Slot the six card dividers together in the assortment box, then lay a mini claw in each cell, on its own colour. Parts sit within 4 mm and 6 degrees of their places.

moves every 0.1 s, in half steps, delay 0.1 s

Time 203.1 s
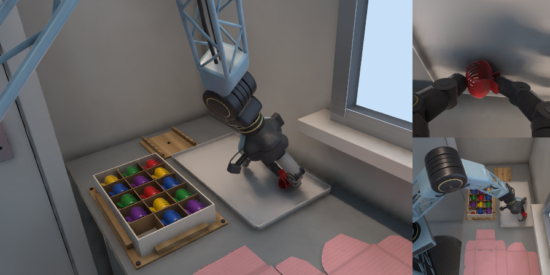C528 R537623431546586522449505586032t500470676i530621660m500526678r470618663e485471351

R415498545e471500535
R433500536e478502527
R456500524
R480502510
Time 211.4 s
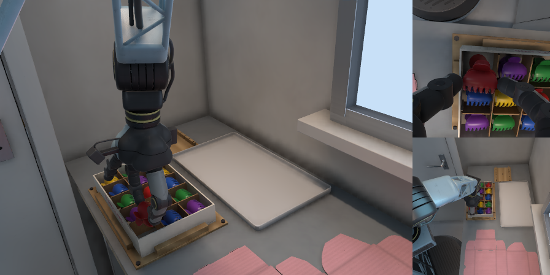C528 R463609391487599500445493583043t500464676i530620661m500531678r470619662e490460309

R500500500
R500500500498500501500
R500500500493500499500
R500502504490498498500
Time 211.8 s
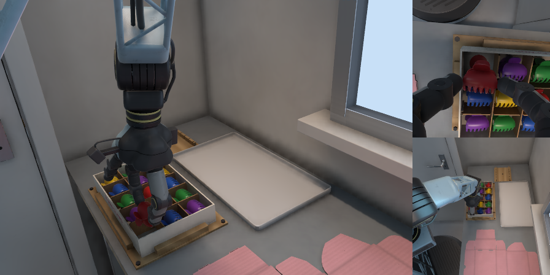C528 R463609391487599499445494584043t500464676i530620661m500531678r470619662e491461309

R500512504489498496500
R500524504491498496500e511516539
R499530503
R498528501497500499500
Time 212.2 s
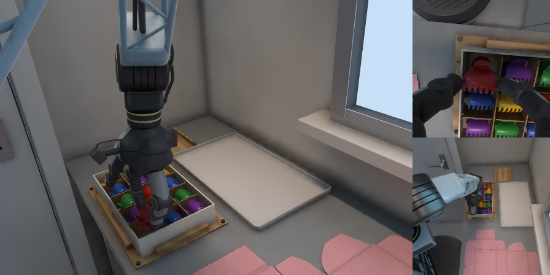C528 R463612392489599492444501583043t500464676i530620661m500531678r470619662e492463316

R501516497
hold
hold
R500498500
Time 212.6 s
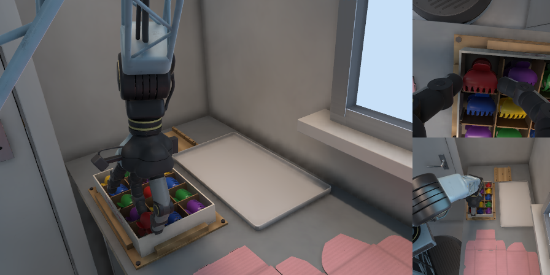C528 R463615392489599491445501583043t500464676i530620661m500531678r470619662e494465319

Rm500499500r500501499
R500498500t500499500m500501500r500501500
hold
Rt500499500m500501500r500501499
R498496501t500498500m500501500r500500501
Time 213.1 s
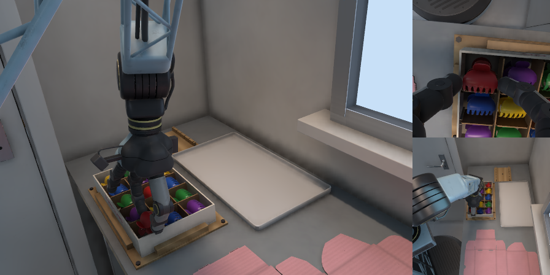C528 R463615392489599491445501583044t500464676i530620661m500531678r470619662e494465319

R497482504t500496500i500502498m500506500r500503498
R495466512502500499500t500492500i500503497m500509500r500503497
R481462543504500496500t500490500i500504497m500511500r500505496
R465470576506502490500m500509500e474490547
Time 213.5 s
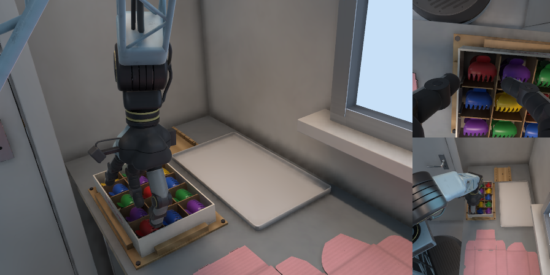C528 R463610393490599492445501583056t500459676i530622659m500538678r470619662e492463317

R456486599507502487500i500502499m500506500e500516567
R454498599510502488500r500504496e511530575
R465506581509502491500e500522567
R474508556508502494500i500501499r500504497e488508551
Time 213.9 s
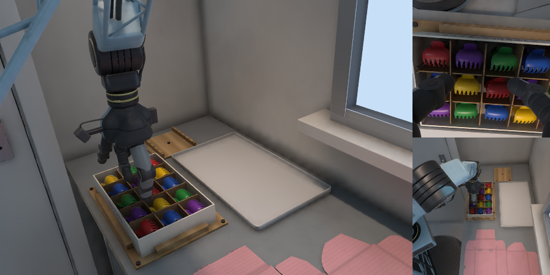C528 R454608413498600498446501584069t500453676i530624658m500545678r470622660e490465330

R487506527r500503497e488502526
Ri500502498r500503497e496500509
R501500502502500499500
hold
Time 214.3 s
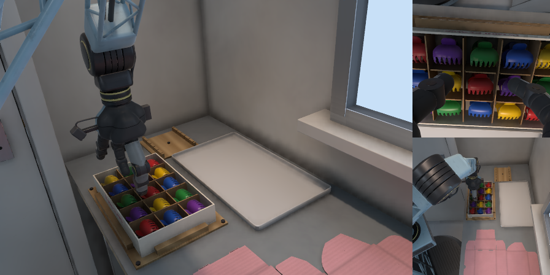C528 R451609418500600500447500585069t500453676i530623659m500545678r470624657e488466337

hold
R502500490501500502500
R503500479504500504500
R508506458511500508500
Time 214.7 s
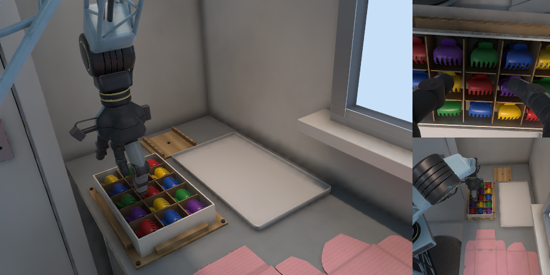C528 R451609417499600501447499585069t500453676i530623659m500545678r470624657e488466336

R511516438516500510500
R511522443516500510500e513492433
R506524463510500506500e513502464
R502522486i500503497
